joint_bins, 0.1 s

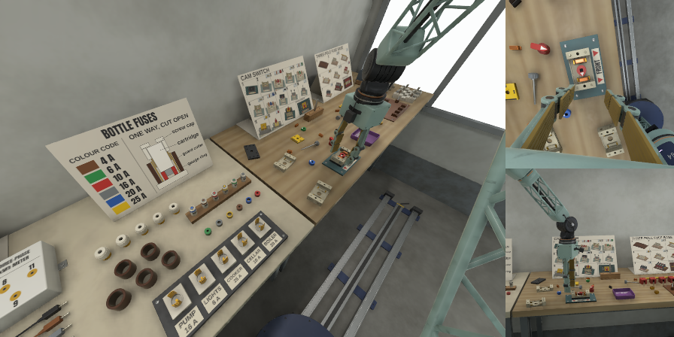R joints -7 29 109 0 41 53, 732 87 86, 1 0 -100, -72 -69 -1, 74. Torso joints 22. Base. Camera 55 238 602, 65 24 -72, 35 -94 0

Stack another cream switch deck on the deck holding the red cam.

126 124 136 130 125 155 164 128 128 128 128
